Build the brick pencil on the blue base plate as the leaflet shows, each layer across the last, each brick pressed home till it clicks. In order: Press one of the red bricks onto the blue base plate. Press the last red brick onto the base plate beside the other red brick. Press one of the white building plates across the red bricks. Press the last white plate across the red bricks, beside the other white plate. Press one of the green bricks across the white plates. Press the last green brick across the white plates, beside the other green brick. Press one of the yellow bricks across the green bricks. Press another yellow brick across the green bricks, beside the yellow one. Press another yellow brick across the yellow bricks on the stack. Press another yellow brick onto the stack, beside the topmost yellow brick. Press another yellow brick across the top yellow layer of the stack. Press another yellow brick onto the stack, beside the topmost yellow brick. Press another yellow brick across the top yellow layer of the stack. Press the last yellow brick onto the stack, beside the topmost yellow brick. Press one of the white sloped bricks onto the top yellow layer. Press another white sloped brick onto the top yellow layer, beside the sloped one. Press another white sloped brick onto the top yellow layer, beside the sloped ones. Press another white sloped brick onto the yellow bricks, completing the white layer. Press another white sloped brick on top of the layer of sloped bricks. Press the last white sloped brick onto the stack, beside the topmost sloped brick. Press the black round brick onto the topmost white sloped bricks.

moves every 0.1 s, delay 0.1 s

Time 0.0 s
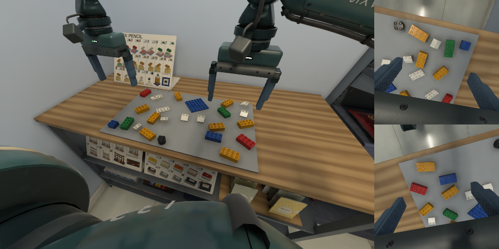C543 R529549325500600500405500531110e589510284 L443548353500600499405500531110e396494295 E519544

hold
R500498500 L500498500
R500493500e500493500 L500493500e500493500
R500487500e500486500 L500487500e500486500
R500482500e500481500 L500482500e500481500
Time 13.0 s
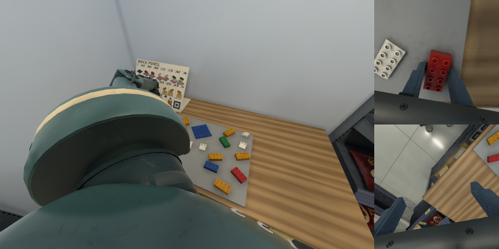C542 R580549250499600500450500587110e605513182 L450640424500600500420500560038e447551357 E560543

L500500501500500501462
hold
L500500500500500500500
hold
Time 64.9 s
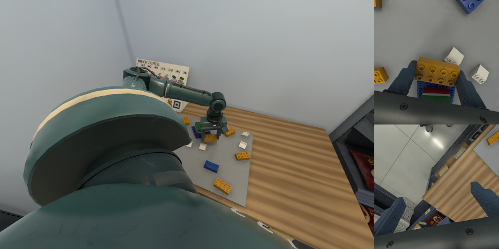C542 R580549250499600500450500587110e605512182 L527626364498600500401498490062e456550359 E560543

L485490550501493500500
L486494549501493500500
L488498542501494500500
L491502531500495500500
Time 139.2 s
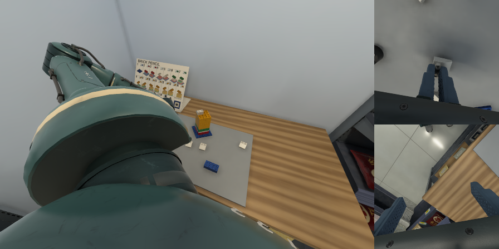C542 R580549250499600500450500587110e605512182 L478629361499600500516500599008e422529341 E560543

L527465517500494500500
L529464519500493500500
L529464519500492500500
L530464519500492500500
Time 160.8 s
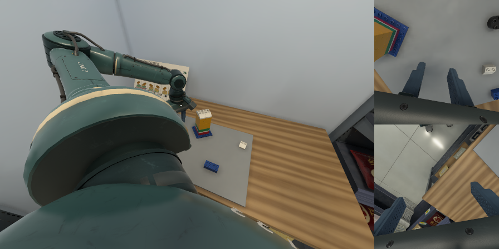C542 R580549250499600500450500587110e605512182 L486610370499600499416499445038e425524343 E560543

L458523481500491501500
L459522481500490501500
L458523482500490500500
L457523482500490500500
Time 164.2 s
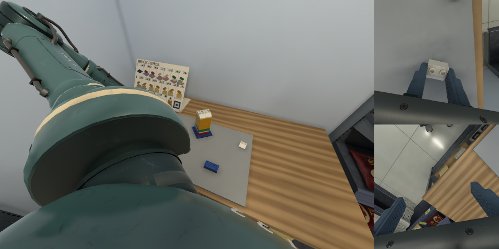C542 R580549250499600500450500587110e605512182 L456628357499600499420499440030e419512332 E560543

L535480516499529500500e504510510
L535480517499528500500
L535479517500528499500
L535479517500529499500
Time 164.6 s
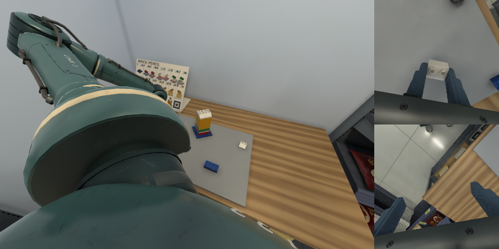C542 R580549250499600500450500587110e605512182 L472618364498600499402498481030e421516336 E560543

L534480516500529500500
L535480516500529500500
L535479517500529500500
L534479517500529500500
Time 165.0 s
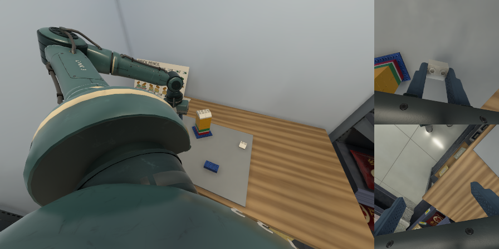C542 R580549250499600500450500587110e605512182 L487609371499600499403499525030e425523343 E560543

L535479517500529499500
L536482517500529499500
L536487517500530500500
L537492518500531500500
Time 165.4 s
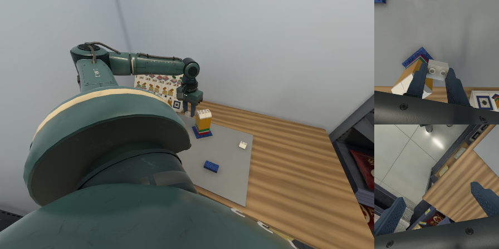C542 R580549250499600500450500587110e605512182 L503600379499600499424500565030e434533351 E560543

L538495518501531500500
L533498516501527500500
L527501513500523500500
L518505509500515499500
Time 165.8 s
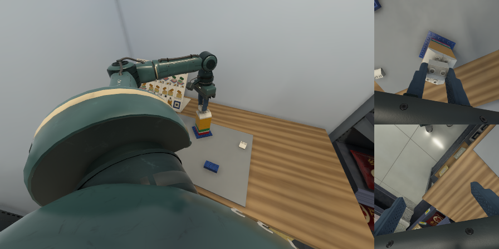C543 R580549250499600500450500587110e605512182 L519597386498600498460501592030e450546358 E560543

L508508504501507499500
L502507501
hold
hold
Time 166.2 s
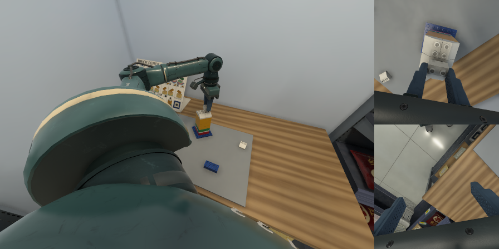C542 R580549250499600500450500587110e605512182 L524600389499600499474501597030e455549360 E560543

hold
L500502500500500501500
L500504500
L500505500
L500505500e499497500
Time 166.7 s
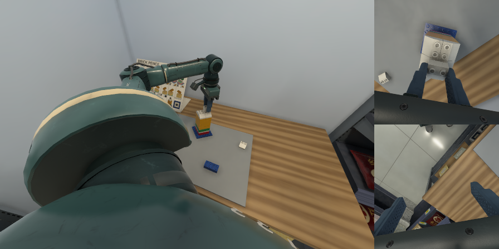C542 R580549250499600500450500587110e605512182 L524601389498600499474501596030e456549360 E560543

L500507500
L500511500
L500512500
hold
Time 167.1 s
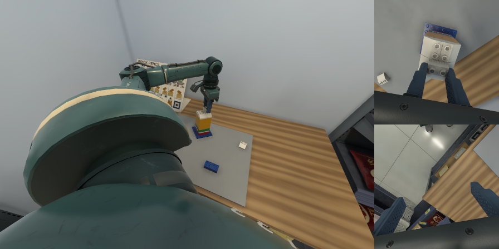C542 R580549250499600500450500587110e605513182 L524603389499600500474500596030e455549360 E560543

L500506500
L500502500
hold
hold
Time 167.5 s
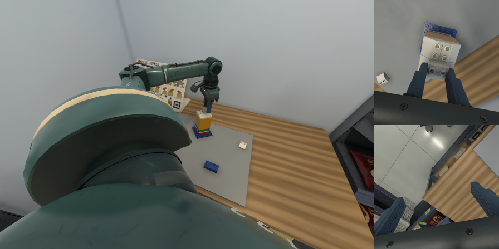C542 R580549250499600500450500587110e605513182 L524603389499600500474500596030e455549360 E560543

L499502500
hold
L500501500500500501510
L500501500500500501508
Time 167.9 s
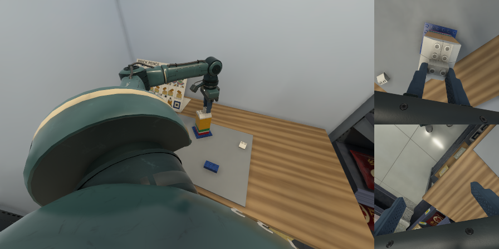C542 R580549250499600500450500587110e605512182 L524603389499600500474500597032e455549360 E560543

hold
hold
L500498500
L500489500
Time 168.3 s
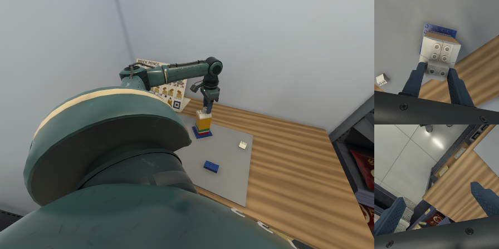C542 R580549250499600500450500587110e605512182 L524603389498600500474500597038e455549360 E560543

L502481498500499500500
L514483491500494500500
L527490484500489500500
L534503481500486500500
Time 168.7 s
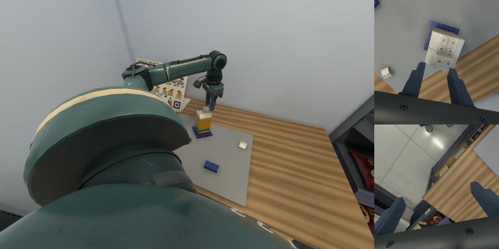C542 R580549250499600500450500587110e605512182 L528596386498600500468500595038e458549360 E560543

L537514479500485500500
L535523480500485500500
L533529481500485500500
L532531481500486500500
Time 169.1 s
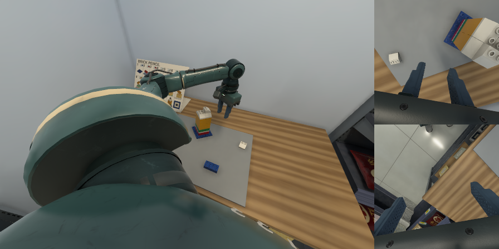C542 R580549250499600500450500587110e605512182 L544603377498600500447499585038e470555361 E560543

L532530481500487499500e527514496
L532530481500487499500
L532530482500487500500
L532531482500487500500
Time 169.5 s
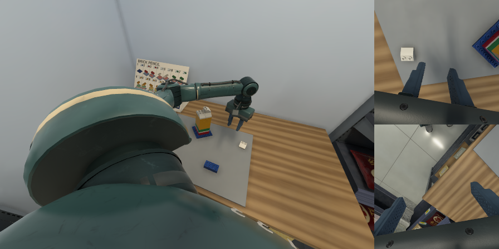C542 R580549250499600500450500587110e605512182 L558617369498600499430499572038e483562359 E560543

L531530482500487500500
L526527484500489499500
L519522489501492499500
L510514495
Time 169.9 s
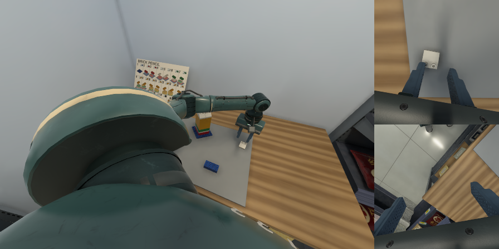C542 R580549250499600500450500587110e605512182 L570629362498600499419499558038e496569353 E560543

L504509498500499500500
L501505499
hold
hold
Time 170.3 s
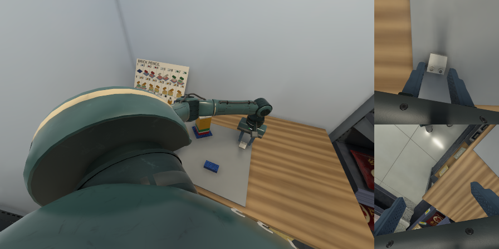C542 R580549250499600500450500587110e605512182 L572633361498600500417499556038e499571351 E560543

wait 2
L500504500
L500508500
L500513500
L500515500
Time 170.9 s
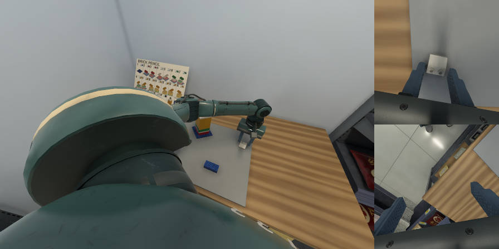C542 R580549250499600500450500587110e605512182 L572635361498600500417499556038e499572351 E560543

L500511500
L500505500
L500502500
hold
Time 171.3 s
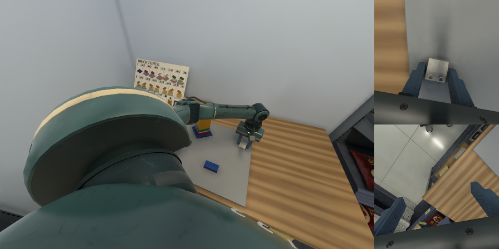C542 R580549250499600500450500587110e605512182 L572639361498600500417499556038e499574350 E560543

hold
hold
L500500500500500500462
hold
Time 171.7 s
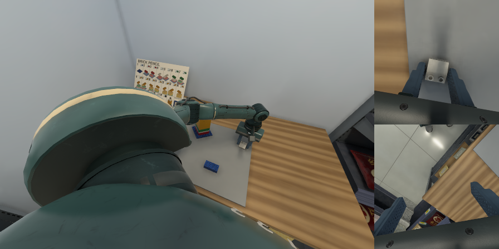C542 R580549250499600500450500587110e605512182 L572639361498600500417499556037e499574350 E560543

hold
hold
L500493500
L499481501
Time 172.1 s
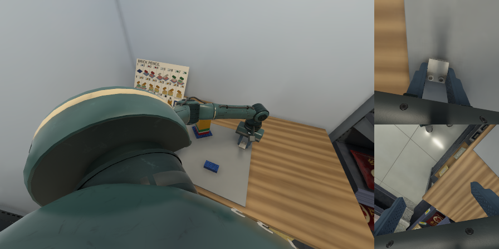C542 R580549250499600500450500587110e605512182 L572639361498600500417499556030e499574350 E560543

L491471504500503500500
L478467510500508500500
L469466515499511500500e468482516
L464465516499513500500e464478516
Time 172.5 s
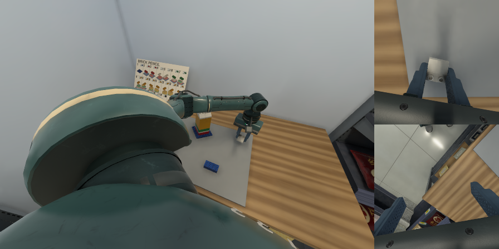C542 R580549250499600500450500587110e605512182 L566626364499600500422499563030e493570354 E560543

L463464516500514500500
L462464517500514501500
L462464518500513501500
L463464518500513500500
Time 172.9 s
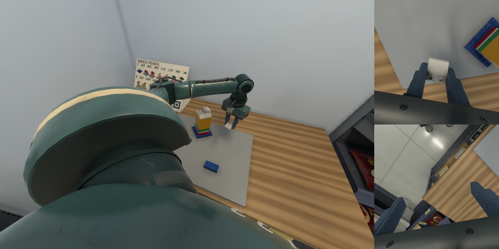C542 R580549250499600500450500587110e605512182 L549611371499600500437499578030e477560360 E560543

L462464518499514500500
L461467517499514501500
L459475519500515501500
L454488522500516500500
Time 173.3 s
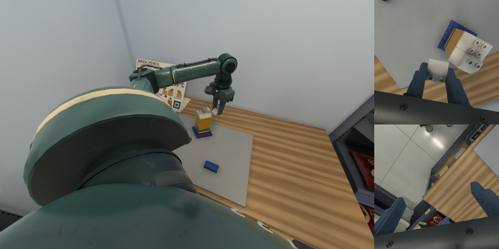C542 R580549250499600500450500587110e605512182 L530594380498600500458500591030e458549360 E560543

L459502520500514500500
L472512513500510500500
L486515508500506501500
L496513504
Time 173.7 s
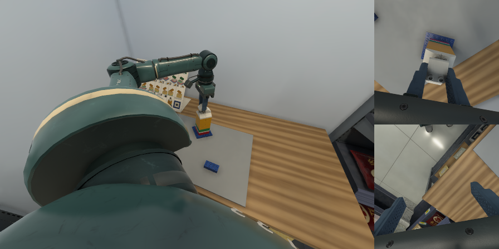C542 R580549250499600500450500587110e605512182 L517597386499600499473500596030e448544358 E560543

L500509501
hold
hold
hold
L502502500
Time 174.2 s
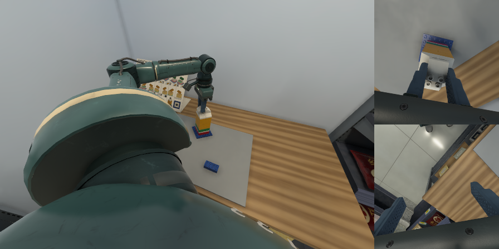C542 R580549250499600500450500587110e605512182 L516600387498600499473500596030e448544358 E560543

L503503500500501499500
L502503501
L500502501
L500502500
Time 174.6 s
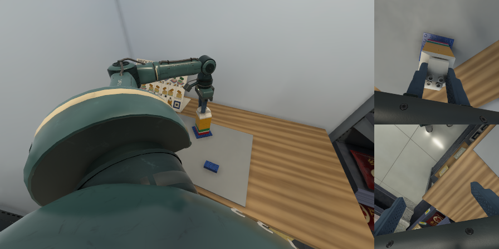C542 R580549250499600500450500587110e605512182 L517601387499600499474500597030e448545358 E560543

L500503500
L500507500
L500510500
L500511500
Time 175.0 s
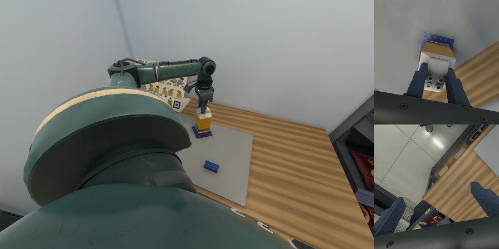C542 R580549250499600500450500587110e605512182 L517602387499600500474500597030e448545358 E560543

L500509500500500501500
L500505500
L500501500
L500500500
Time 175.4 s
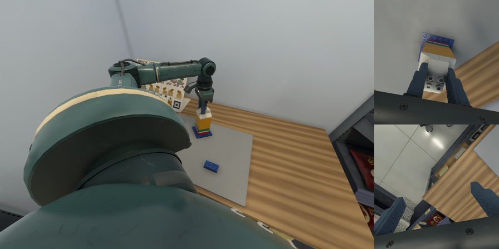C542 R580549250499600500450500587110e605512182 L517603387499600500474500597030e449545358 E560543

hold
hold
L500500500500500500510
L500500500500500500508
hold
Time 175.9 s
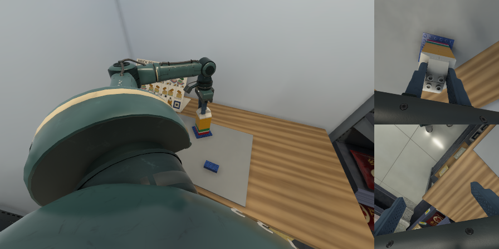C542 R580549250499600500450500587110e605512182 L517603387499600500474500597037e448545358 E560543

hold
L500493499
L499481499
L493479491500503500500
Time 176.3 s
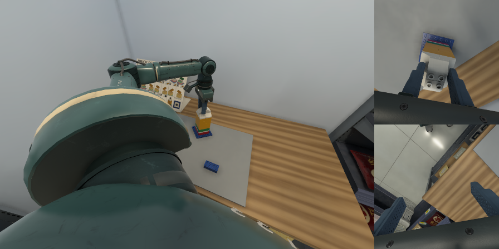C543 R580549250499600500450500587110e605512182 L517601387498600500474500597038e448545358 E560543

L482489476500507500500
L474503466500509500500
L471517462499510500500
L471526461499511500500
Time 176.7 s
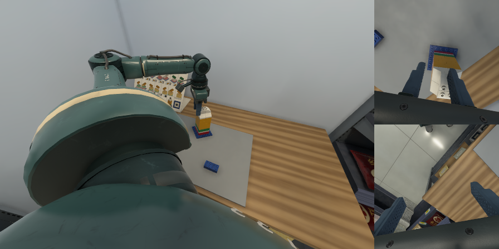C542 R580549250499600500450500587110e605512182 L507599374499600500487500599038e436535352 E560543

L471528461499511500500e478477483
L471528462500511500500e482481484
L472527463500511500500
L471528462499511500500
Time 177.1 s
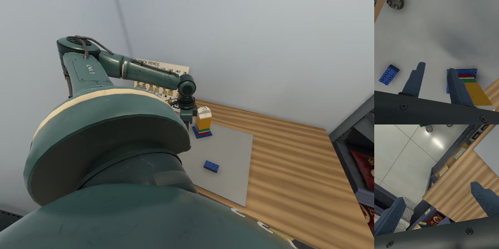C542 R580549250499600500450500587110e605512182 L496610359499600500502500600038e429527347 E560543

L472527463499510500500
L472527463500510501500
L472528463500510501500
L474526466499509500500
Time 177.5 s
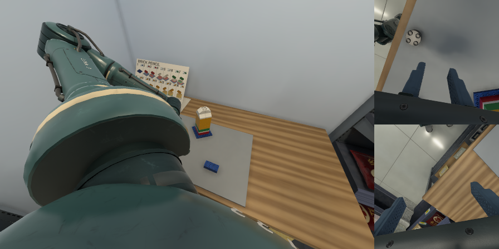C542 R580549250499600500450500587110e605512182 L483623342498600500518500598038e426520342 E560543

L479522472499508500500
L486517481500505500500
L494512491500502500500
L498507498
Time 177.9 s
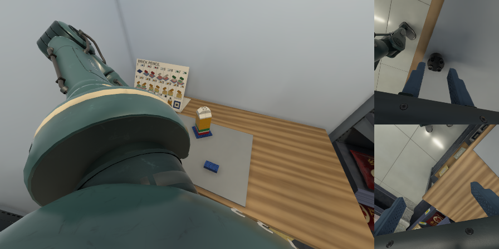C542 R580549250499600500450500587110e605512182 L475632331499600500527501596038e427520343 E560543

L500503500
L500501500
hold
hold
L499504501500501500500
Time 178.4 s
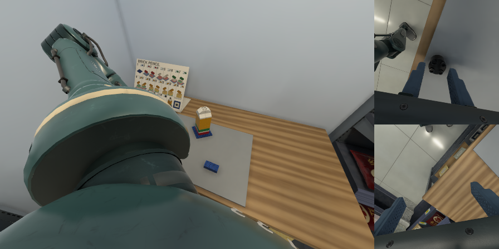C542 R580549250499600500450500587110e605512182 L475633331499600500527501596038e428521344 E560543

L499508501
L499511501500501500500
L500512500
L500510500
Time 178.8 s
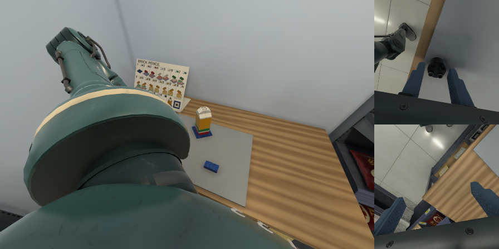C542 R580549250499600500450500587110e605512182 L475636332499600500529501596038e429524346 E560543

L500505500
L500502500
hold
L500500500
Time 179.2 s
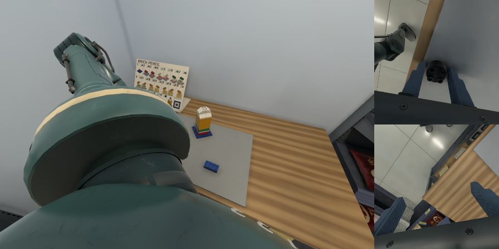C542 R580549250499600500450500587110e605512182 L475639332499600500529501596038e430526347 E560543

hold
L500500500500500500462
hold
hold
hold
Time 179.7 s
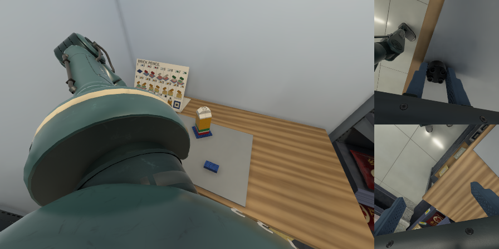C542 R580549250499600500450500587110e605512182 L475639332499600500529501596031e430526347 E560543

L500498500
L501488500
L502478503500499500500e489485488
L510473513500496500500e490486488
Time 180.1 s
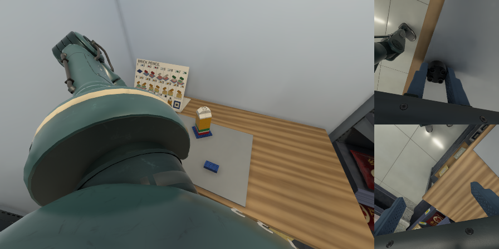C543 R580549250499600500450500587110e605512182 L475637331499600500529501596030e429524346 E560543

L519472523500493500500
L523473529500492500500
L526472533500491500500
L527472533500491500500
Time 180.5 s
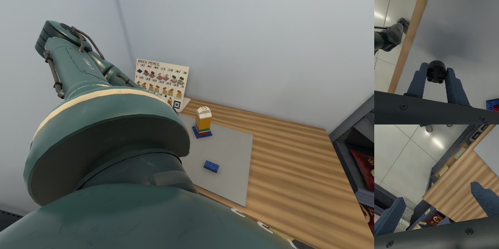C542 R580549250499600500450500587110e605512182 L482624340499600500520501598030e426520342 E560543

L527473532500491500500
L526473532500491500500
L526472533501491500500
L527472533501490500500
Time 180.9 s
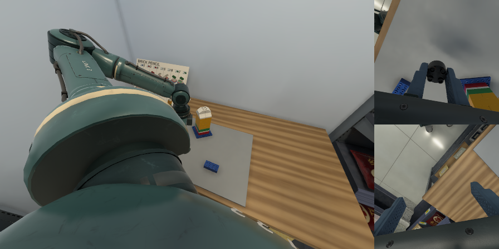C542 R580549250499600500450500587110e605512182 L494612355498600499506501600030e428524345 E560543

L527473533500490500500
L526473533500491500500
L526474533501491500500
L528479535501490500500
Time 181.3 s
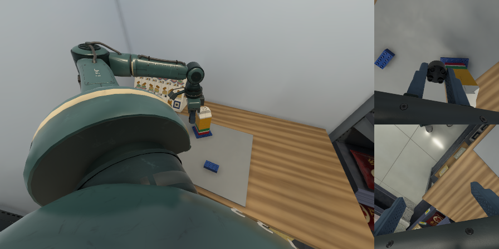C542 R580549250499600500450500587110e605512182 L506599370498600499491501600030e434533351 E560543

L529485536501490500500
L525494531501491500500
L519501524501493500500e527514509
L511506513e513505504
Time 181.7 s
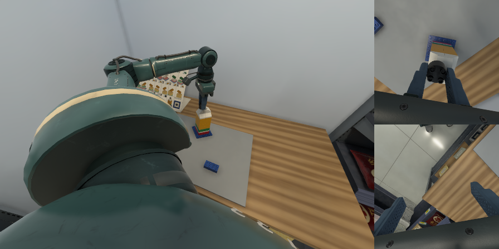C543 R580549250499600500450500587110e605512182 L518593384498600499477501597030e448544358 E560543

L504507505501499500500
L500505501
hold
hold
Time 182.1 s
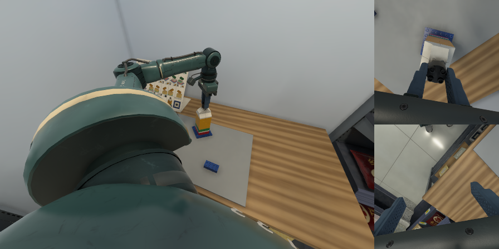C542 R580549250499600500450500587110e605512182 L520595388498600500474500596030e452546359 E560543

hold
L500503500
L500505500499501500500
L500504500
L500504500
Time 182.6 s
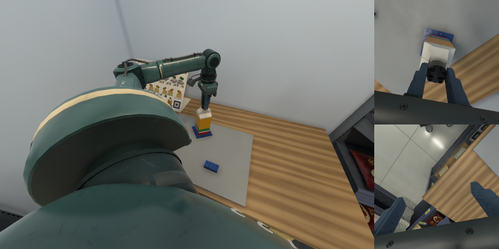C542 R580549250499600500450500587110e605512182 L520596388498600499474500597030e452546359 E560543

L500507500
L500511500
L500512500500500500500
hold
